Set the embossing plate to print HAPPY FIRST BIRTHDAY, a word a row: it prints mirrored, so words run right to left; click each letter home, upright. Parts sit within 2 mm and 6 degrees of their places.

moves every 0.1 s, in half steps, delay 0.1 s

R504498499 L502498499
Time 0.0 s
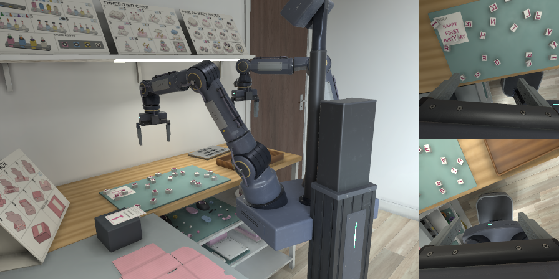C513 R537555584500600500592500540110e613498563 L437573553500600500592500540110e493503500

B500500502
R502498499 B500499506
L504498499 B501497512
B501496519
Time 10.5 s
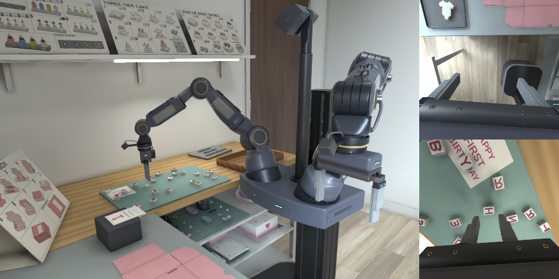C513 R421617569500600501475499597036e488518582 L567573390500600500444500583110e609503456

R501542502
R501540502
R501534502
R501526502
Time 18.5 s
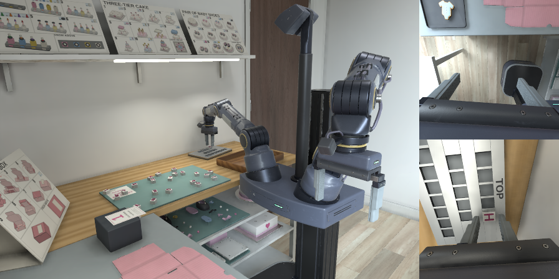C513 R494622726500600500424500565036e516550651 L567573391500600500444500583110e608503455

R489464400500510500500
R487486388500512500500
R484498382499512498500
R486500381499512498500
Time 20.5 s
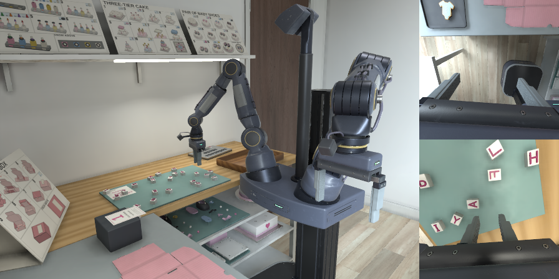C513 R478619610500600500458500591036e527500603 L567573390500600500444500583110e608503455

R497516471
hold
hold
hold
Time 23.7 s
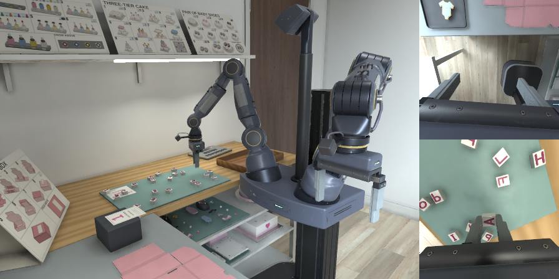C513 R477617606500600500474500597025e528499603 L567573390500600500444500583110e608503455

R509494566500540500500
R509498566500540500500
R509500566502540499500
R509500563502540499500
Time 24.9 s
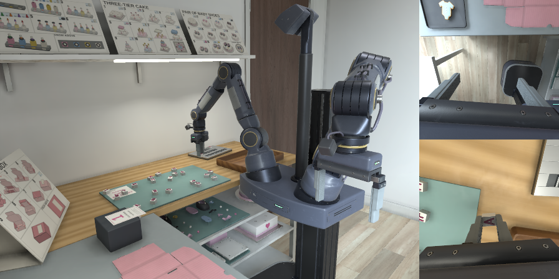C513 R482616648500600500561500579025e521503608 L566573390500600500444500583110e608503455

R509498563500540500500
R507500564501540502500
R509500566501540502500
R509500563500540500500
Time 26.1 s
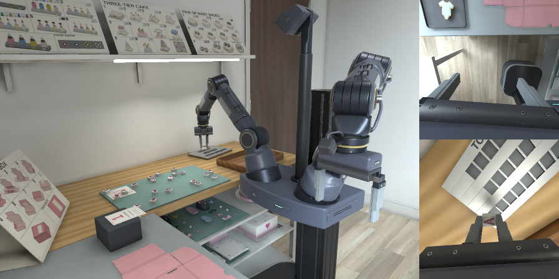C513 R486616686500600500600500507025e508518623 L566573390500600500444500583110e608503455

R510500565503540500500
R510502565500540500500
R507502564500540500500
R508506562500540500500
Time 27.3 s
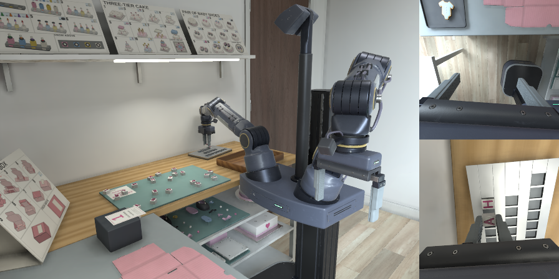C513 R490622721500600499576500435025e507549646 L566573391500600500444500583110e608503455

hold
hold
hold
R502498496
hold
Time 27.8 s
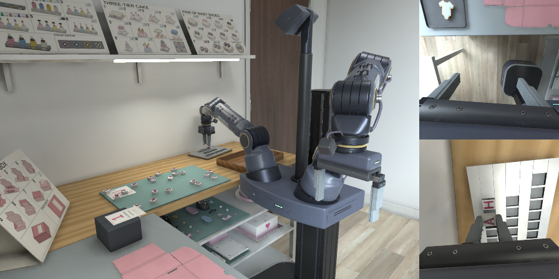C513 R490622721500600500576500435025e507549646 L566573391500600500444500583110e608503455

hold
R502498499
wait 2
R502508499
R503516500
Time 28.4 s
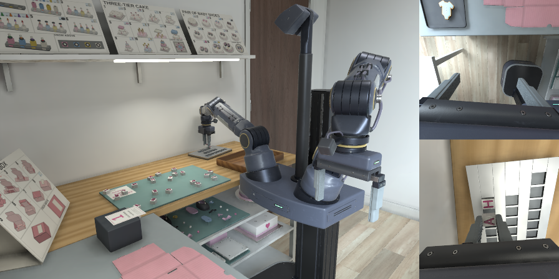C513 R490622721500600500576500435025e507548646 L567573391500600500444500583110e608503455

R502520499
R503514500
R502514499
R502512499
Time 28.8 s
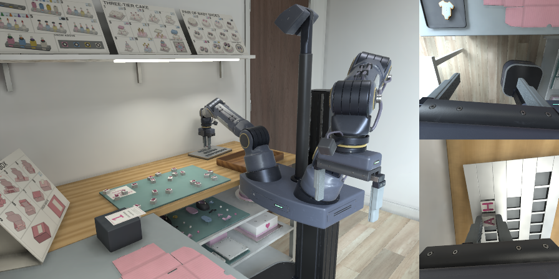C513 R490626721500600500576500435025e506550646 L566573391500600500444500583110e608503455

R502508499
hold
hold
R502508499
R502514499
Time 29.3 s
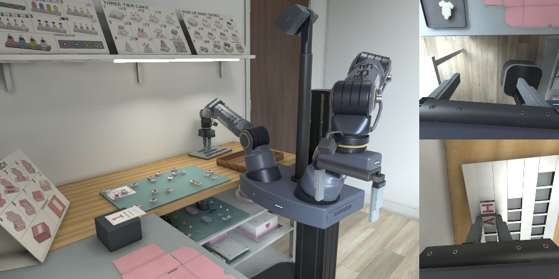C513 R490627721500600500576500435025e506550647 L567573391500600500444500583110e608503455

R502520499
R500522500
R502522499
R502520499
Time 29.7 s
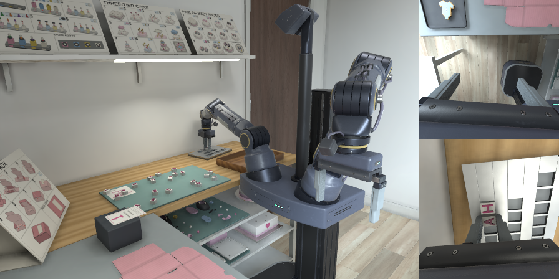C513 R490628721500600500576500435025e506551647 L567573390500600500444500583110e608503455

R502508499
R502496499
R502494499
hold
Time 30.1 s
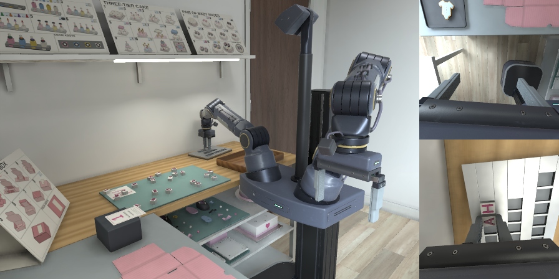C513 R490628721500600500576500435025e506550647 L566573391500600500444500583110e608503455

hold
R502494499500500500511
hold
hold
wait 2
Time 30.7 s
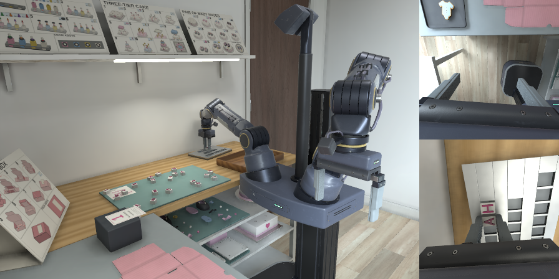C513 R490627721500600500576500435036e506550646 L566572391500600500444500583110e608503456

hold
R502496499
R502478499
R500456494
R497442466500494500500
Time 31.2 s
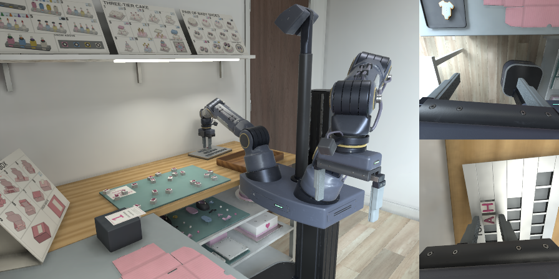C513 R490626721500600500576500435036e506549646 L566573391500600500444500583110e608503455

R493444433500486500500
R490462404500478500500
R490484388500474500500
R490498383499472498500
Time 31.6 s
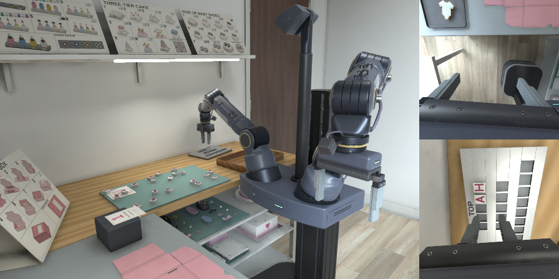C513 R488615706500600500583501444036e504529632 L567573390500600500444500583110e608503456

R490498380499470498500
R491498384499472498500
R490498383497472500500
R490500386497472500500
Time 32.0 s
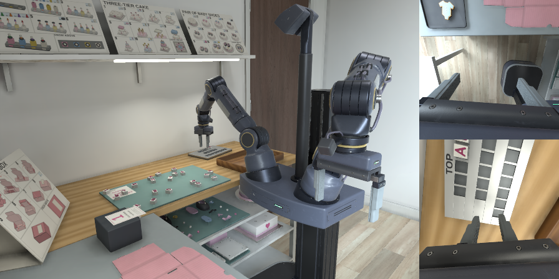C513 R486615682500600500593500462036e508514617 L566573390500600500444500583110e608503456

R488500384500472500500
R487500385500472500500
R487498383499472498500
R488498384499472498500
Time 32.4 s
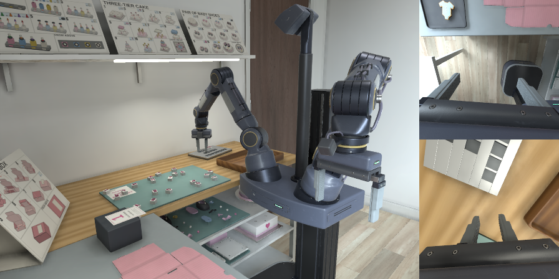C513 R483615660500600501598500479036e514506609 L567573390500600500444500583110e608503456

R490498383500472500500
R490500386498472501500
R488500387497472500500
R488500384499472498500
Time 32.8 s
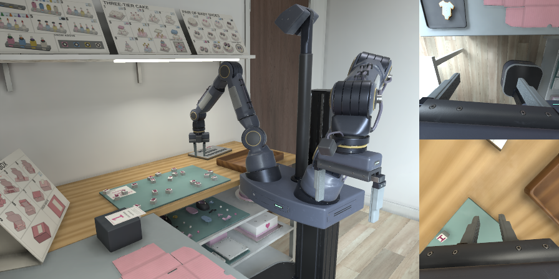C513 R480615633500600500600500502036e526500603 L567573390500600500444500583110e608503456

R490498386500472500500
R488498384498470501500
R488500384498470501500
R488502387499472498500
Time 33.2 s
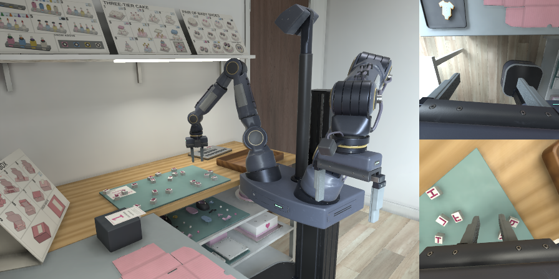C513 R478615612500600501598500521036e530499602 L567573390500600500444500583110e608503455

R487506385499472498500
R488518390498472501500
R490530396498472501500
R494534416499476498500
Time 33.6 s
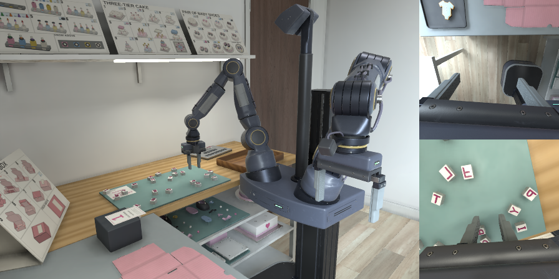C513 R475618585500600501590500543036e522500600 L567573390500600500444500583110e608503456

R496528443499482498500
R498516473498490501500
hold
hold
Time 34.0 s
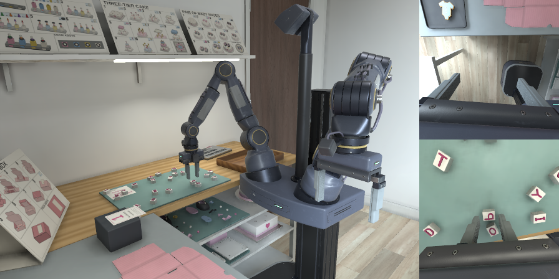C513 R474623575500600501585499552036e516502597 L566573390500600500444500583110e609503456

R501498502
R501500502
R501510502
R501520502500502500500
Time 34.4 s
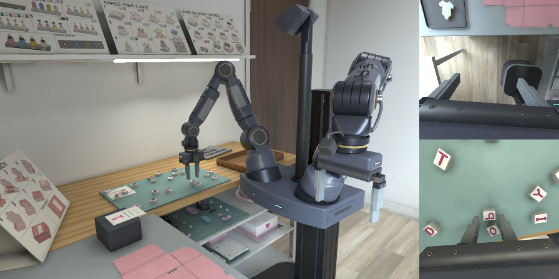C513 R474624575500600500585500552036e515502597 L567573390500600500444500583110e609503456

R501524502
R501524502500502500500
R501514502
hold
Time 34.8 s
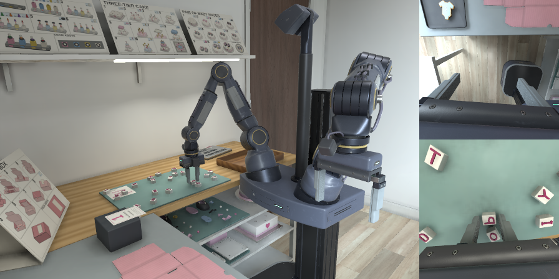C513 R474628575500600500586499551036e511504595 L567573390500600500444500583110e609503456

hold
R501500502500500500464
hold
hold
hold
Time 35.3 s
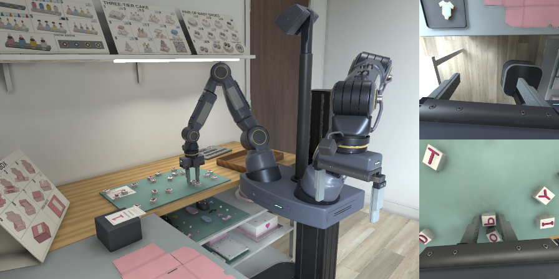C513 R474628575500600500586499551036e511504595 L567573390500600500444500583110e609503456

hold
hold
R501494502
R501476502
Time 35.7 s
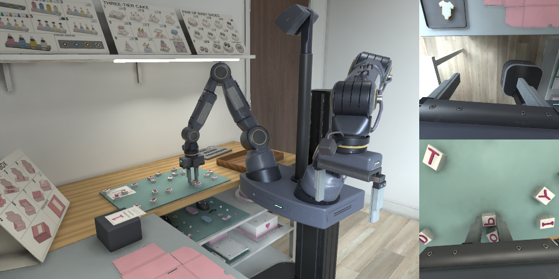C513 R474628575500600500586499551025e511504595 L567573390500600500444500583110e609503456

R501456504498498501500
R502440524500490500500
R506438550500480500500
R508458577500472500500
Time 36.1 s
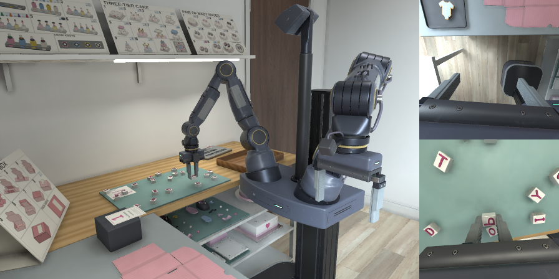C513 R474621577500600500584500554025e518501598 L567573390500600500444500583110e609503456

R510484596500464500500
R510498604502462499500
R509500607502460499500
R509500607500460500500
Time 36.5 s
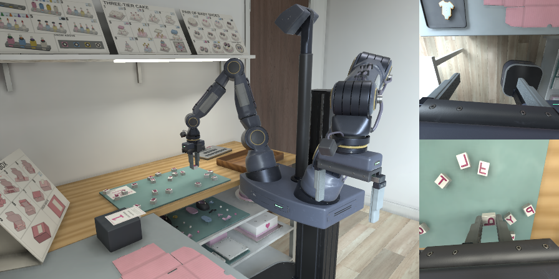C513 R475615595500600500570500572025e528499602 L567573390500600500444500583110e608503455

R511498606500460500500
R511498606501460502500
R511500606503458500500
R510500604502460499500
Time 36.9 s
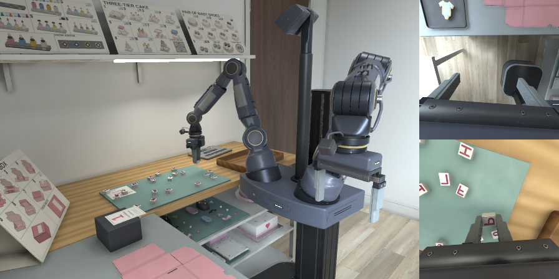C513 R477615617500600499546501589025e528499603 L567573390500600500444500583110e608503455

R509500607502460499500
R511500606500460500500
R511500603501460502500
R511498603501460502500
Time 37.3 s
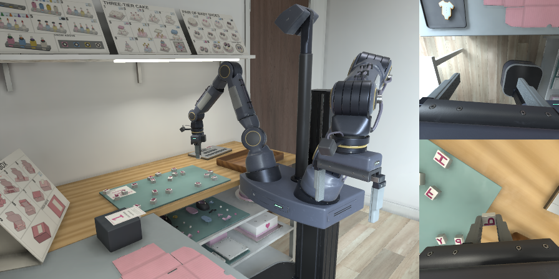C513 R479615639501600500520500598025e522501604 L567573390500600500444500583110e608503455

R510498604500460500500
R511500606500458500500
R510500604501460502500e472534544
R510498604503460500500e479536549
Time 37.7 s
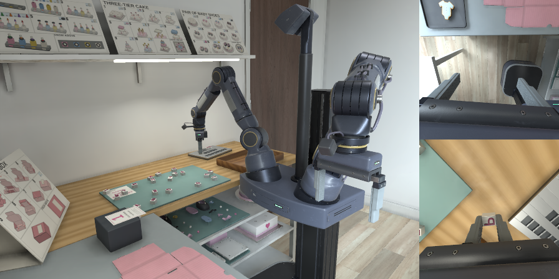C513 R481615663500600499487501599025e513509613 L566573390500600500444500583110e608503455

R510498604502460499500
R511500603500460500500
R511500603501460502500
R510502602501460502500
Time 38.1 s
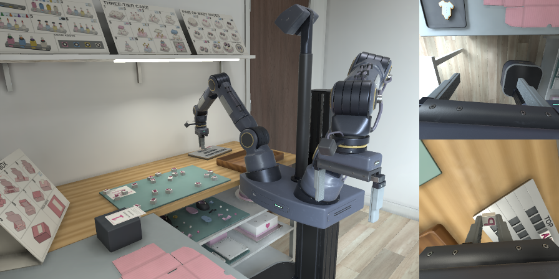C513 R483615682501600500463501593025e510516622 L566573390500600500444500583110e608503455

R510506602501460502500
R511516603500460500500
R510524599501462502500
R506526576501468502500
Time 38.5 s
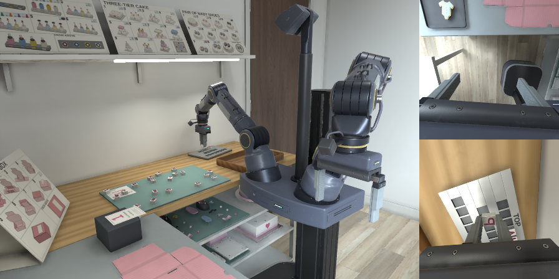C513 R485618706501600499435501576025e509534639 L567573391500600500444500583110e608503455

R507520554503476500500
R503510529503486500500
hold
hold
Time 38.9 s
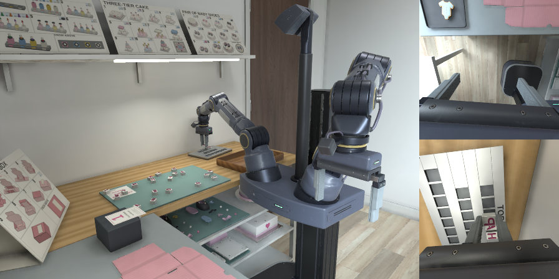C513 R486622716500600500425500566025e510541645 L566573391500600500444500583110e608503455

hold
R502500499
hold
R502508499
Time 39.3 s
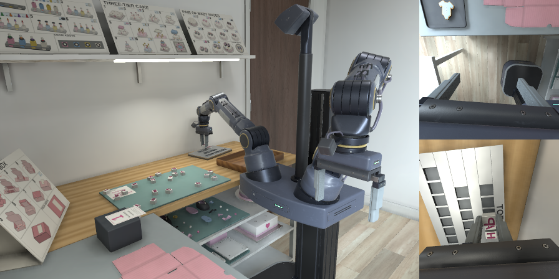C513 R486622716500600501425500566025e510541644 L566573391500600500444500583110e608503455

R502516499
R502520499
R500516500
R500514500
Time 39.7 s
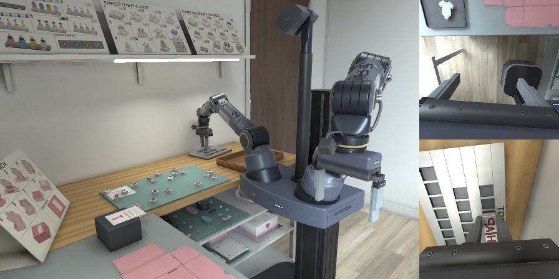C513 R486625716500600500425500566025e509542645 L566573391500600500444500583110e608503455

R502514499
hold
R502508499
hold
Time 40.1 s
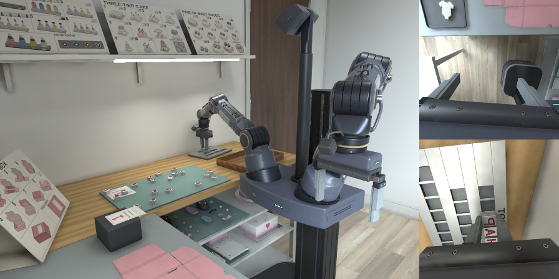C513 R486627716500600501425499566025e509543645 L567573390500600500444500583110e608503455

hold
R503508500
R503516500
R503520500
R503522500
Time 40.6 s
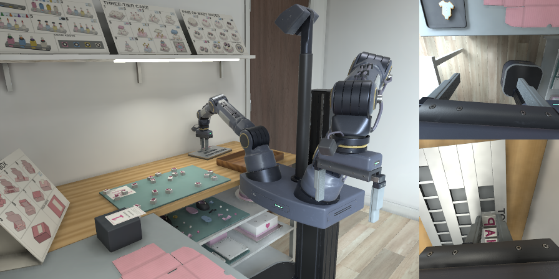C513 R486627716500600501425499566025e509544645 L567573390500600500444500583110e608503455

R503522500
R503520500
R503508500
R503496500
R503494500
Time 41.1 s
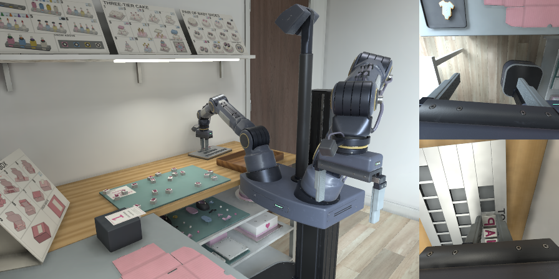C513 R486628716500600501424499565025e509544646 L567573390500600500444500583110e608503455

R503494500500500500500
hold
hold
R503494500500500500511
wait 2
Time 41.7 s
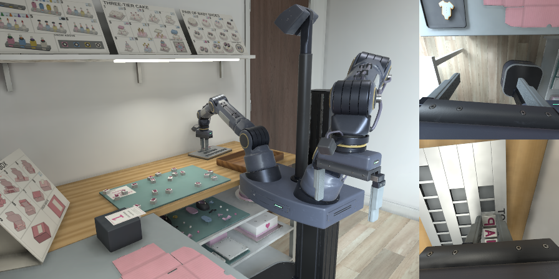C513 R486628716500600500424500565025e509544646 L566572391500600500444500583110e608503456

hold
hold
hold
R500488497
R500468497
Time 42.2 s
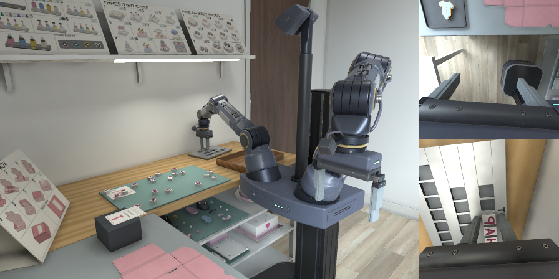C513 R486627716500600500424500565036e510544646 L566573391500600500444500583110e608503455

R502448480500498500500
R506442451500496500500
R507452418500492500500
R510476397500490500500
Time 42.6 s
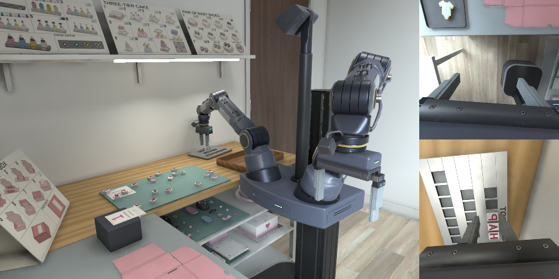C513 R486617710500600500423500564036e510530638 L566573391500600500444500583110e608503456

R511494386500488500500
R511498383500488500500
R511498383499488498500
R511498383499488498500
